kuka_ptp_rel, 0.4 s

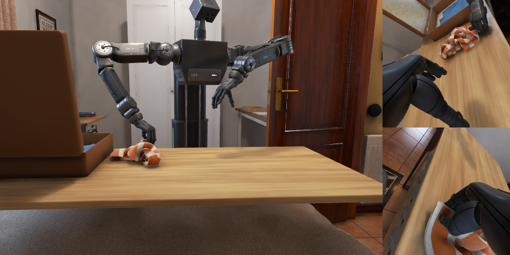R joints 16 93 -75 115 136 -10 -92, 270 -348 830, 0 -1 -100, 56 83 -1, 0, tips 15 41 100, 18 53 106, 2 50 106, -10 44 103, -23 45 92. L joints 97 23 -111 102 99 -34 -9, 448 -59 1011, -1 0 -100, -11 99 0, 81, tips 13 10 103, 17 -85 105, 3 -90 105, -11 -91 102, -23 -86 87. Torso joints 794. Base. Camera 1439 -585 1090, -92 35 -15, 36 93 0

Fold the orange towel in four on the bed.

R: PTP_REL {A1 3.08, A2 4.62, A3 0.52, A4 3.62, A5 3.70, A6 -1.47, A7 0.20}
R: SET_ring({ring_x 0.0, ring_y -1.8, ring_z 0.0})
